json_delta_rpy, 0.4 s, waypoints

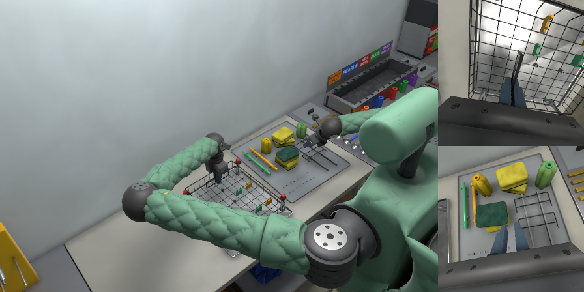R 678 -390 937, 57 -1 -82, -2 -100 -1, 16. L 771 77 940, -3 0 -100, -100 -2 3, 3. Base. Camera -216 740 2171, 62 -43 -66, -61 -79 -6

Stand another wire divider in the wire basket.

{"right": {"position": {"x": 14.1, "y": -112.3, "z": -30.0}, "rotation": {"roll": 0.1, "pitch": 26.4, "yaw": -0.9}}, "left": {"position": {"x": 17.0, "y": 34.9, "z": -34.0}, "rotation": {"roll": 0.0, "pitch": 0.5, "yaw": 0.1}, "grip": 0.00}}
